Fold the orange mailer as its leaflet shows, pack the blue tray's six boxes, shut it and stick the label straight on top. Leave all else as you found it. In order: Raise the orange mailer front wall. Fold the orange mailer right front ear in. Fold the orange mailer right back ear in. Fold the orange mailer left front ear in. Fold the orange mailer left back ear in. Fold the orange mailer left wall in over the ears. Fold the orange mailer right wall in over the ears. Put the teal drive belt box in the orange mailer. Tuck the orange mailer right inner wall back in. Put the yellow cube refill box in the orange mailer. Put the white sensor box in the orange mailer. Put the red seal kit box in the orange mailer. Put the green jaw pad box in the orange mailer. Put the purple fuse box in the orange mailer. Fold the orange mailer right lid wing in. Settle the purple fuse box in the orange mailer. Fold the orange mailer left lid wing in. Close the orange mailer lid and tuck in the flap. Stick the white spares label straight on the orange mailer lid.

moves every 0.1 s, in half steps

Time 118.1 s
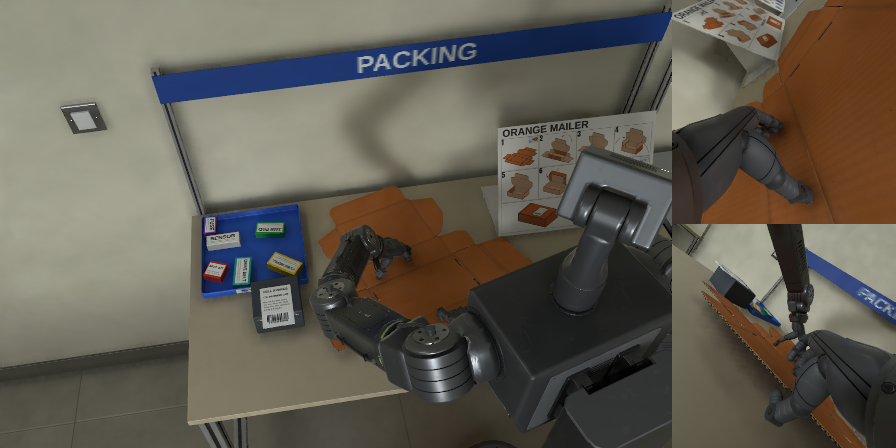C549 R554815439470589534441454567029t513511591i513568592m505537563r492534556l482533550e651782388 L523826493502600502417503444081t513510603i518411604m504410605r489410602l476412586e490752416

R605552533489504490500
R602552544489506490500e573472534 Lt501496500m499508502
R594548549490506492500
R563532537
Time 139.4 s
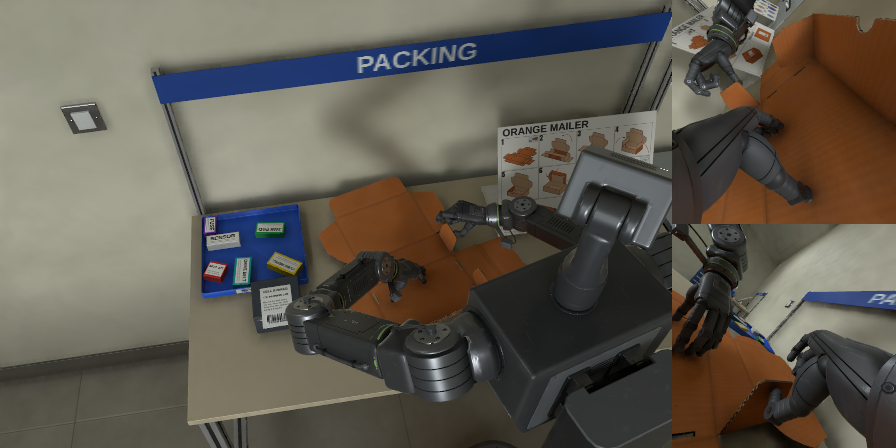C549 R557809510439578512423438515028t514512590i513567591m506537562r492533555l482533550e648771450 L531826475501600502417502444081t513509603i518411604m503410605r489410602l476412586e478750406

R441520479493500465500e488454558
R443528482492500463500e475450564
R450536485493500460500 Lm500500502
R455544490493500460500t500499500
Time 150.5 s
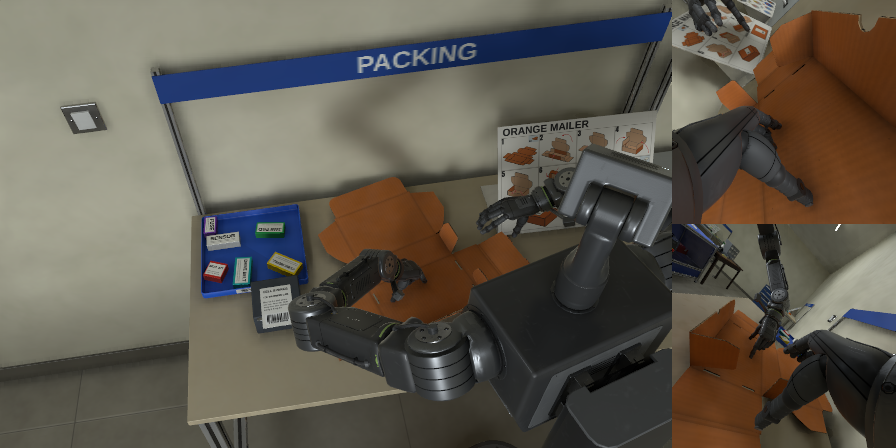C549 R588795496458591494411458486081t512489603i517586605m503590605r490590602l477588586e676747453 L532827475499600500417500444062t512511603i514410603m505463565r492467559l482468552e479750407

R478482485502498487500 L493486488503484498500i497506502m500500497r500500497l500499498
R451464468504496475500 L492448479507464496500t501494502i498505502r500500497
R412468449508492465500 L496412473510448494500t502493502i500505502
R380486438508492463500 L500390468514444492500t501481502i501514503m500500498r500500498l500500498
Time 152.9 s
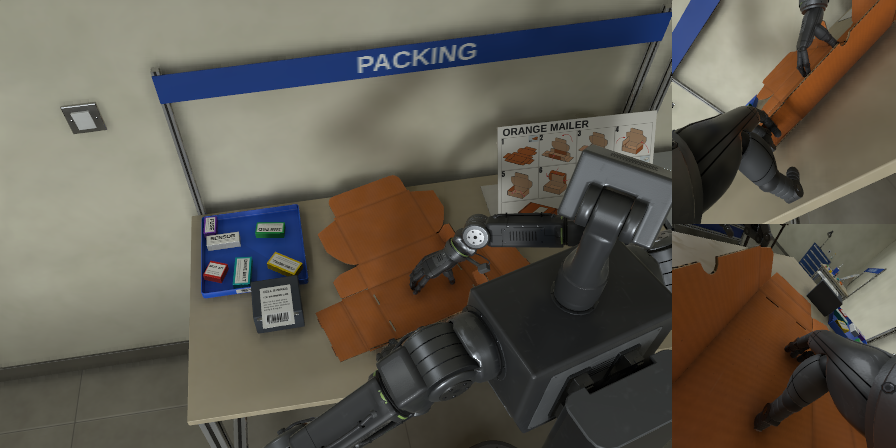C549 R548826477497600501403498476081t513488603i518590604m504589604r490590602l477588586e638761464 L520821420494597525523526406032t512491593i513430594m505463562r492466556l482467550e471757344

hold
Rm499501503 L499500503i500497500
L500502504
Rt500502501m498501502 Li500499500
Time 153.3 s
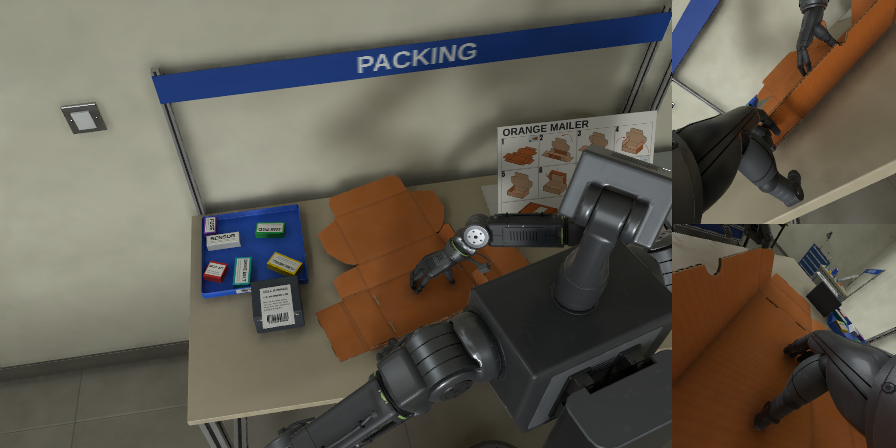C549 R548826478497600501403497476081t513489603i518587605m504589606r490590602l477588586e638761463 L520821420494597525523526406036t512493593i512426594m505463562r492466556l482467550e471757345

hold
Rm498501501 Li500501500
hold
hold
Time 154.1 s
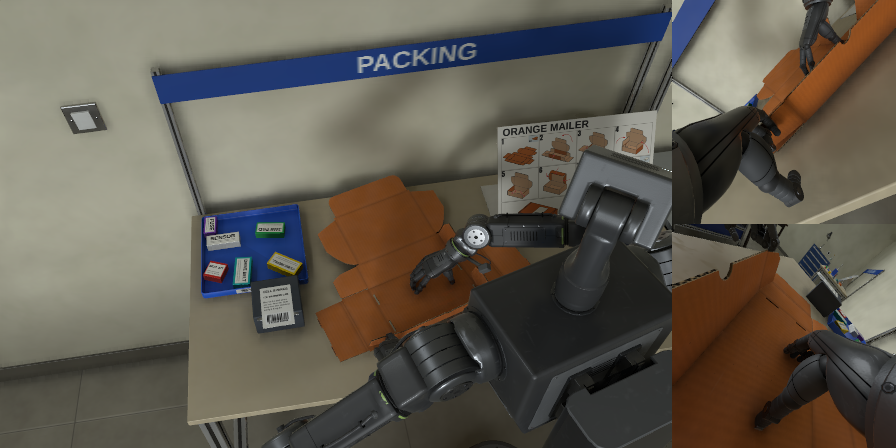C549 R548826477497600501403497476081t512489603i518587605m503589605r490590602l477588586e638761463 L518820424494597522524523406035t512493593i513429594m505463562r492466556l482467550e471757346

L462478582
L478488573i500499500
L494494561
L510494550
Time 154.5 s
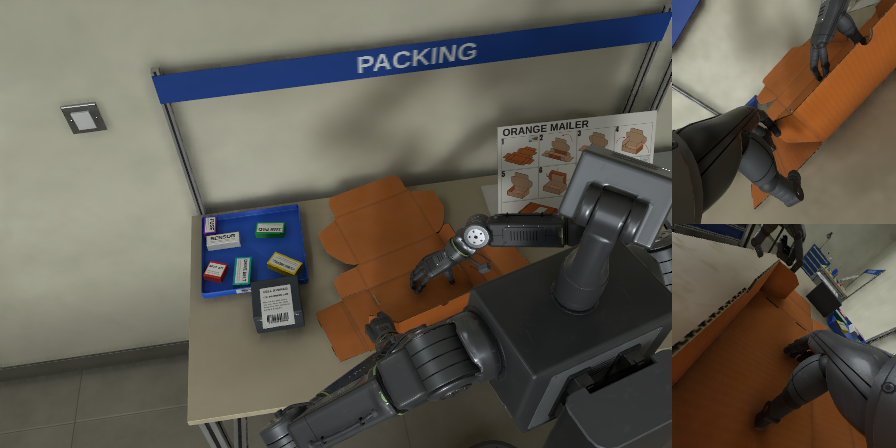C549 R548826477497600501403497476081t512489603i518587605m503590605r490590602l477588586e638761463 L514818437495598520524521405034t512493593i513429594m505463562r492466556l482467550e470758354

L525490539i500498500e515524538
L539488528t500497497i500501497e517526534
Rm498502500 L546490519t501495499i501504500r500500499l500500499e523528531
L548494514t501489498i502510498m500500498r500500498l500500498e527532526
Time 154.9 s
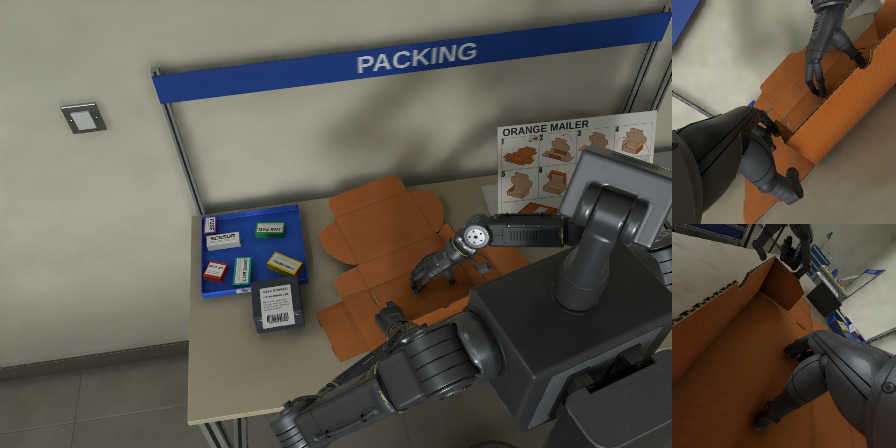C549 R548826477497600501403497476081t512489603i518587605m503590605r490590602l477588586e638761463 L521816441495598520524521405030t513490592i513432593m505463562r492466555l482467550e473763360

L547498512t501484497i502516496m500500497r500500497e528532523
R502518499 L544500511t501485496i503516493l501500498e528530521
L540502509t501503499i499496500m500500502r500500502l500500501e526526517
Rt502502500 L533504504t500506501i499498502e521520513
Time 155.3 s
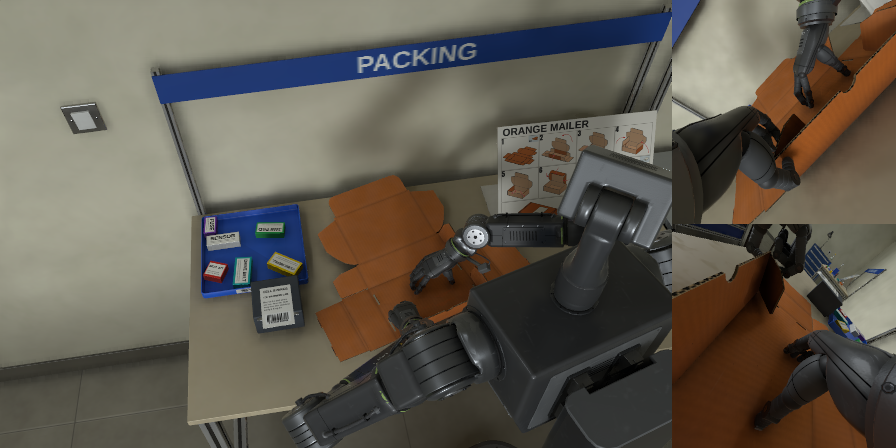C549 R548826477497600501403497476081t513489603i518587605m503590604r490590602l477588586e638761464 L529816443495598520524521405016t514481590i514441590m505464561r492467555l482467549e478768363

Rt502502501m498502502 L522504501t500502500i500503501m500500501r500499500l500500501
L514506501t500492498i502513496m500500498r500500497l500500498
L508504502t501484495i503517492m500500497l501500498
L506504503t502486496r500500498l501500498
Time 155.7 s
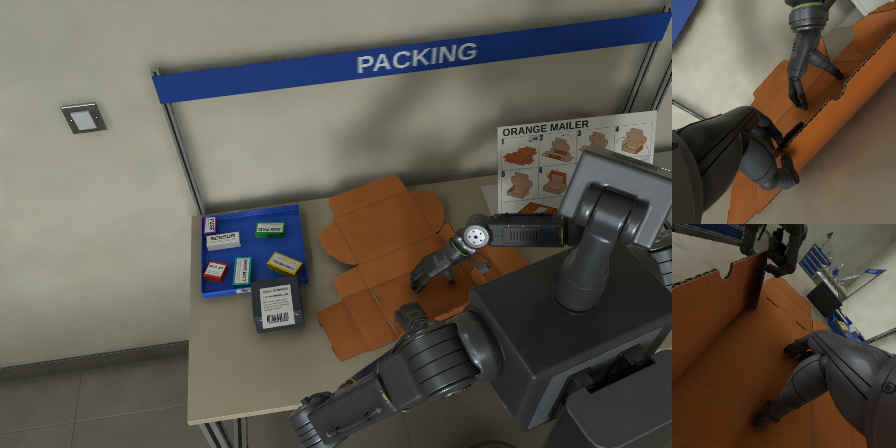C549 R548826477497600501403497475081t513490603i518587605m503590605r490590602l477588586e638761464 L531816443495598520524521405003t513475588i516454586m505464558r492466553l482467548e480770365

L506502503i501505498m500500497r500500498l501499498
L506502503t502493499i501505501r500500498
L509502504t502489496i501507500m500500497r500500498l500500498
L509504504t503487494i502510496r499500498l500500498
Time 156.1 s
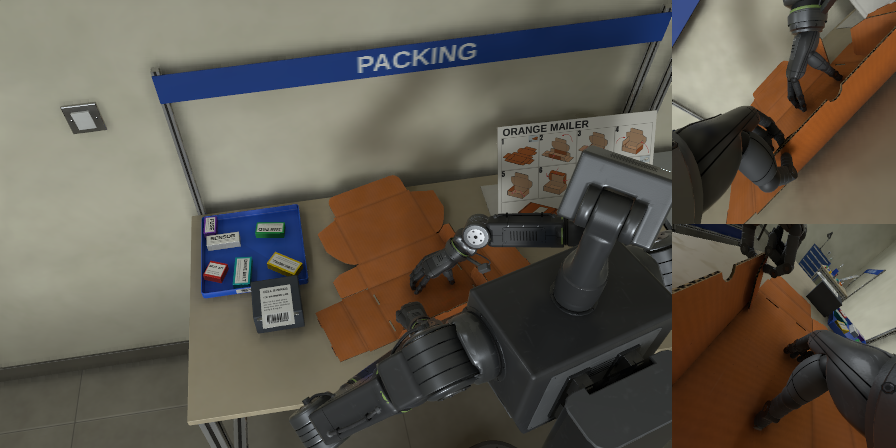C549 R548826477497600501403497476081t513489603i518587605m503589605r490590602l477588586e638761464 L532816443495598520525521405002t513473589i516454589m505464555r492466550l483467545e481771365

L509504504t503487493i502511494m500500498r499500498
L511504503t503485492i503513493m500499498r500499498l500499498
L512506505t504482490i503516492
Rt501502500m499504501 L515506505t504481489m500499499r500499499l500499499
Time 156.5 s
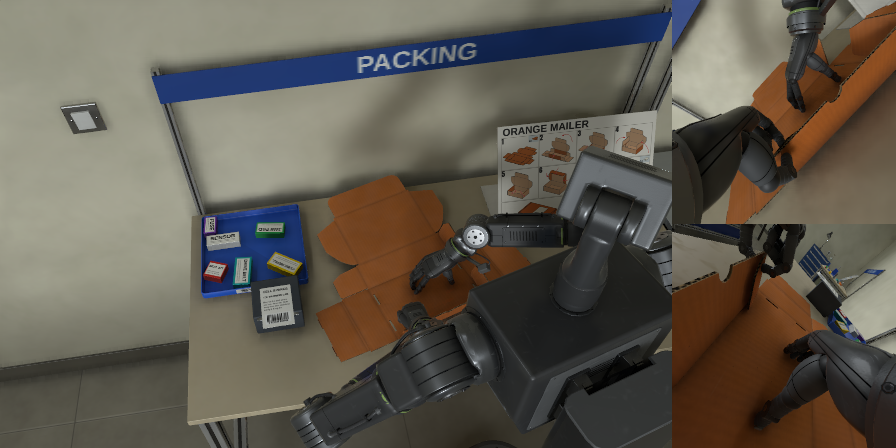C549 R548826477497600501403497476081t513489603i518587605m503588606r490590602l477588586e638761464 L533816443495598521525521405002t513473590i516454590m505463553r492466548l482466543e482771365

hold
Lt503482489i503515490r499499499
Rm500505500 Lt503484491i503514492
Rt501502501m500506500 Lt502490495i502509495
Rt501502501 L507506505t500498499i500502499r501500500
Rt501503501m501506500 L507504505t500501500i500499500
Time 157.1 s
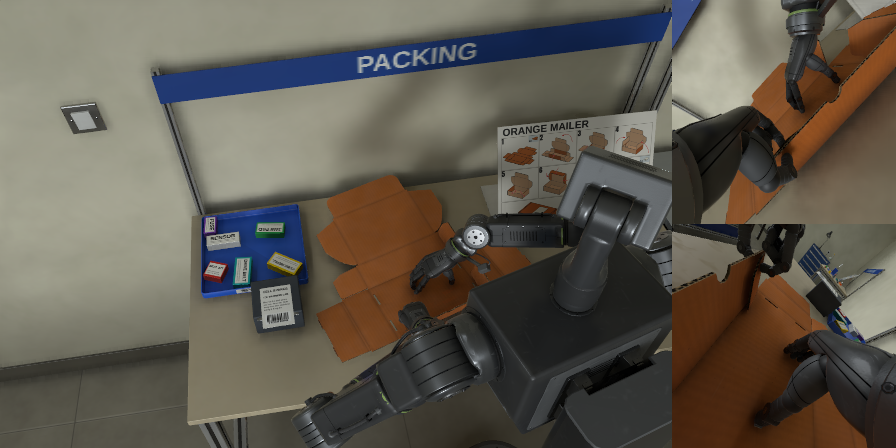C549 R548826478497600501403497476081t513491603i518587605m502588605r490590602l477588586e638761463 L534816443495598521525521405003t513473590i516454590m505462553r491465547l482465543e482772365

Lt500502500i500499500
Rm501506500 L501492502t501501500
Rt500502500 L497474499t501501500i500499500
Rm500505501 L494456497t500505500i499494500m500500501r499501501l500500501
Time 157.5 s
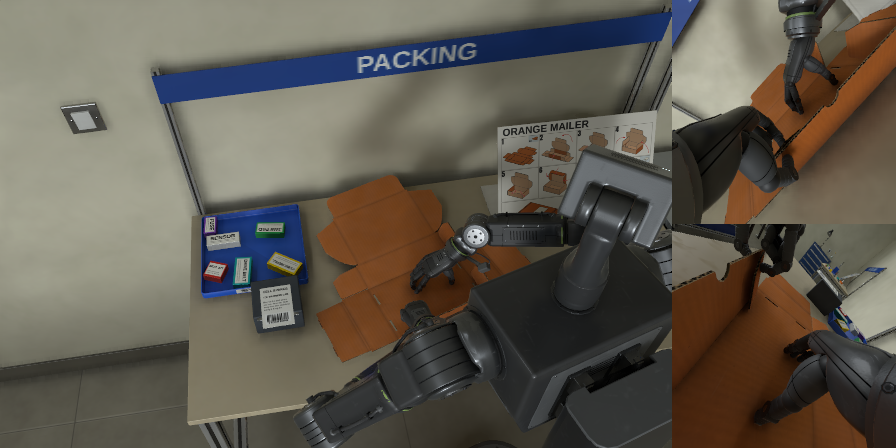C549 R548826478498600501403498476081t514492604i518587605m503590605r490590602l477588586e638761464 L535815444495598520524521405006t514476591i516453590m505462553r492465547l482465543e482772366

Rt499502500 L492446498t499508499i498488500m500501505r499501504l500501503e494494494
L474446506500504500500t500504499i499491500m500501506r500501503e483486491
L431450529500514500500t500504500i499492501m500501506r500499504l501502503e448452491
Rt499501500 L392460554498530501500t500503500i499495501m500500504r500500503l501502503
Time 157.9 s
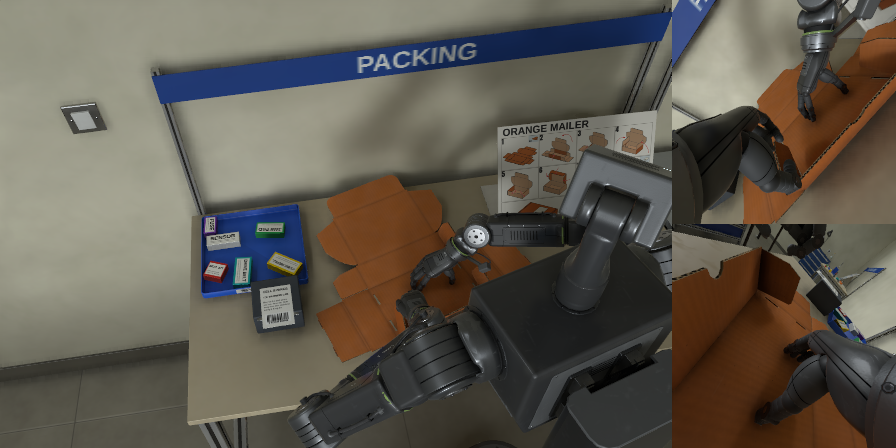C549 R549826478497600501403498476081t514493603i518587605m503591605r490590602l477588586e638761464 L530806445495598520522521405017t514482590i514441591m505464559r492466551l482467546e478769365

L370474576497548499500t500502500m500500503r500500503
Rm500504500 L369492586496560500500t500503500i500496500m500500502
Rt499501500m500504500 L373506593496566498500i500496500r500500502l500500501
Rt498502500 L384516591498564497500t499503500i499496500m500500501
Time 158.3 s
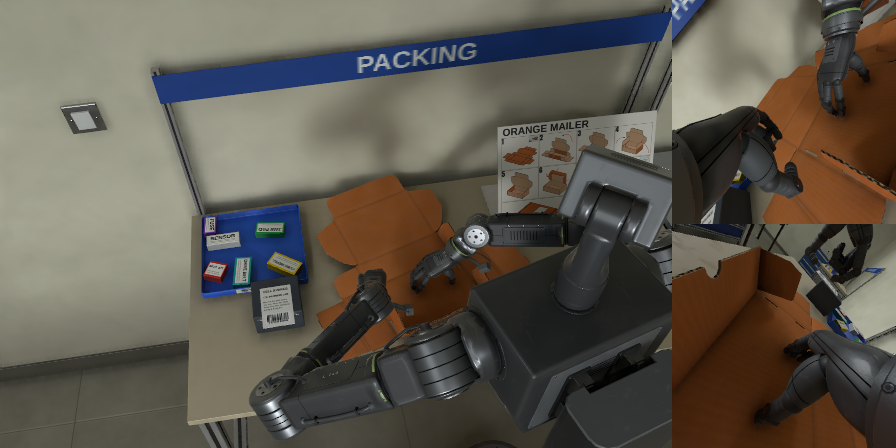C549 R548826478497600501403498476081t514492603i518587605m503590605r490590602l477588586e638760464 L509804459501599517488517402024t513486590i514436591m505464562r492466554l483468549e464750368

L404522582501554497500t499503500i499496500
L424526568502542499500l500499501
L432530558500536500500i500499500e497460571
L440554560500530500500e521508571
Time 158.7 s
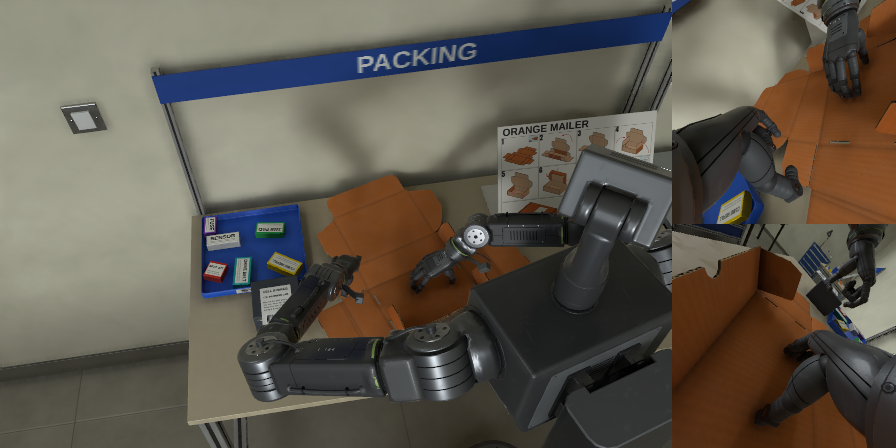C549 R548826478497600501403498476081t514492603i518587605m503590605r490590602l477588586e638760464 L495809471507599515460517410028t513489590i513432591m505464562r492466555l482467550e460739380

L447588568500524500500
Rt497502500m500504500 L467588551502516499500
L486558527
hold
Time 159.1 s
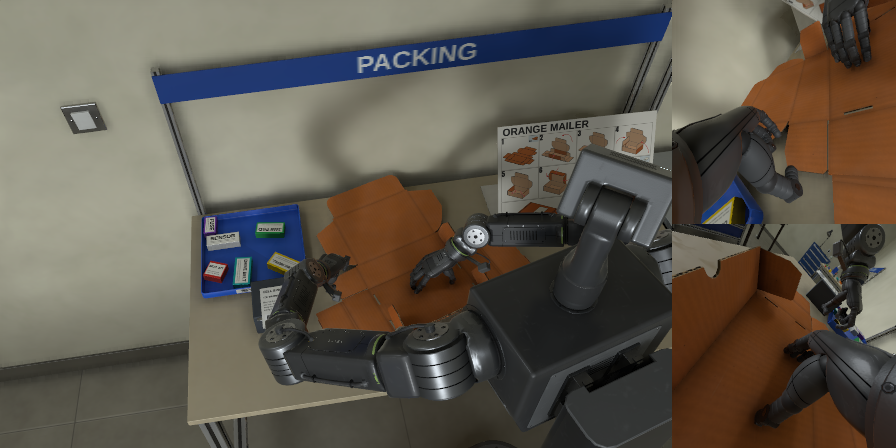C549 R548826478498600501403498476081t514491603i518587605m504590605r490590602l477588586e638761464 L488821481509598515450517415028t513489590i513432591m505464562r492466555l482467550e468749390

Rm500504501
hold
hold
Rm501503501
L499502498
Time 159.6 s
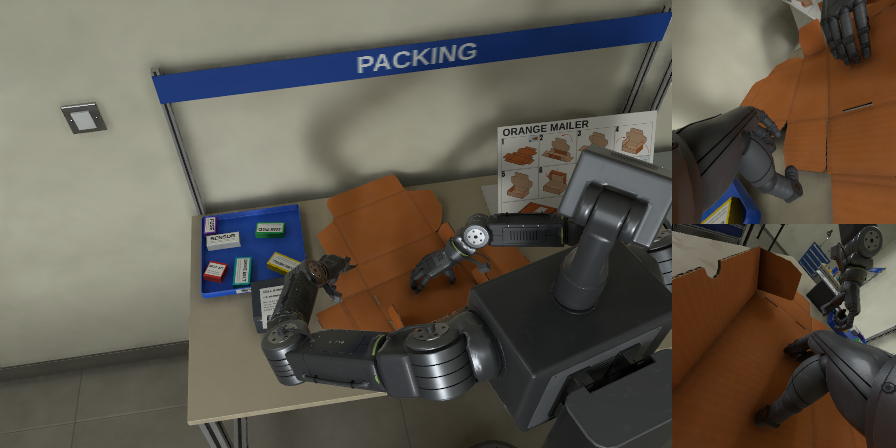C549 R548826478497600501403498476081t514492603i518587605m503590605r490590602l477588586e638761464 L488822481509598515450517415028t513489590i513432591m505464562r492466555l482467550e468749390

Rt497502500
hold
Rt496503500 L499502498
Rm500503501
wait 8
Rm501503502
hold
hold
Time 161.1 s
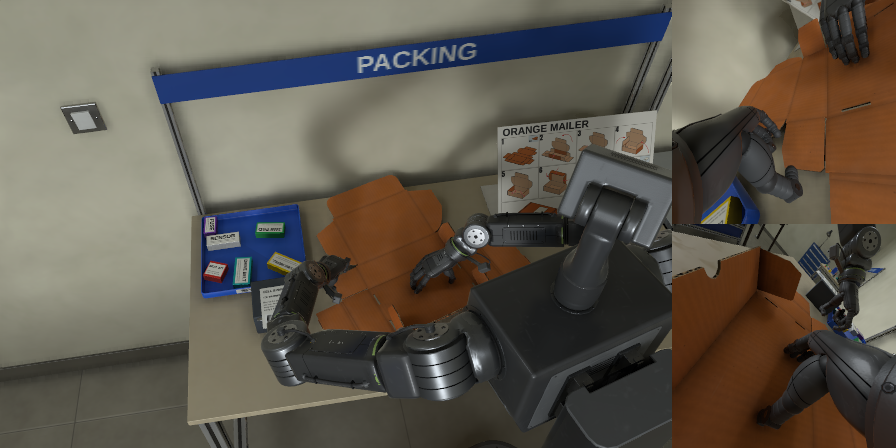C549 R548826478497600501403497476081t511493603i518587605m504590606r490590602l477588586e638761464 L488822481509598515450517415028t513489590i513432591m505464562r492466555l482467550e468750390

Rm500503501
Rt499501500
hold
Rm500503500
Rt500501500
Rt500501501
Rt501501500
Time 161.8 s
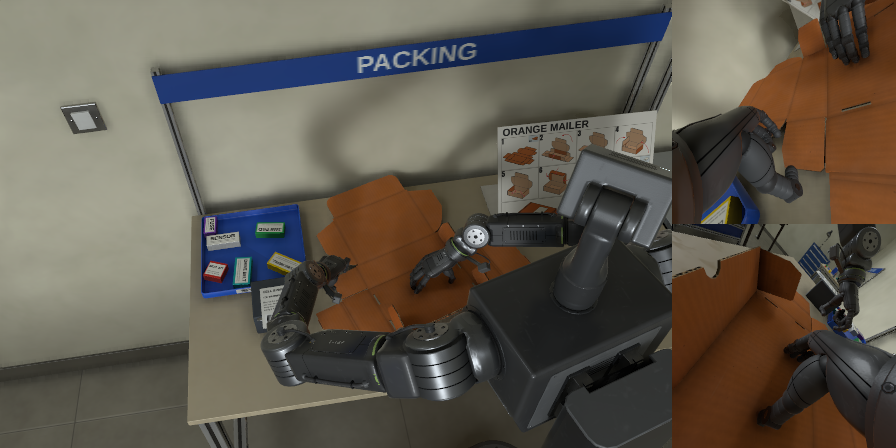C549 R548826478497600501403497476081t511492603i518587605m504589605r490590602l477588586e638761464 L488822481509598515450517415028t513489590i513432591m505464562r492466555l482467550e468750390

hold
Rt501501500
Rt502501501
L499514498509500495500
L497530499519498489500
